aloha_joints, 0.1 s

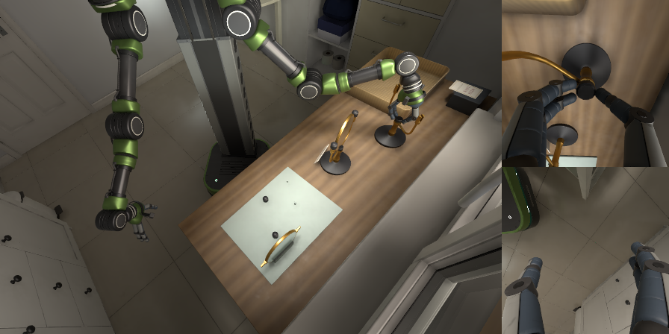R joints -1 51 24 0 -115 1, 646 -212 -10, 0 0 -100, 100 0 0, 126, tips 0 -75 146, 12 74 147, -12 74 147. L joints 87 34 77 26 -81 142, 167 843 127, 0 -1 -100, 71 71 -1, 27, tips 0 23 145, 12 -21 145, -12 -20 145. Torso joints 566. Base. Camera 948 406 946, -53 -17 -83, -11 98 -13
[1.511, 0.601, 1.352, 0.446, -1.418, 2.475, 0.21, 0.000, 0.023, 0.145, 0.012, -0.021, 0.145, -0.012, -0.020, 0.145, -0.011, 0.890, 0.414, 0.008, -2.002, 0.012, 1.00, 0.000, -0.075, 0.146, 0.012, 0.074, 0.147, -0.012, 0.074, 0.147, 0.566, 0.000, 0.000, 0.000]

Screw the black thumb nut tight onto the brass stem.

[1.467, 0.556, 1.428, 0.178, -1.306, 2.897, 0.21, 0.000, 0.021, 0.145, 0.012, -0.021, 0.146, -0.012, -0.021, 0.146, -0.012, 0.888, 0.418, 0.009, -2.004, 0.012, 1.00, 0.000, -0.075, 0.146, 0.012, 0.074, 0.147, -0.012, 0.074, 0.147, 0.566, 0.000, 0.000, 0.000]
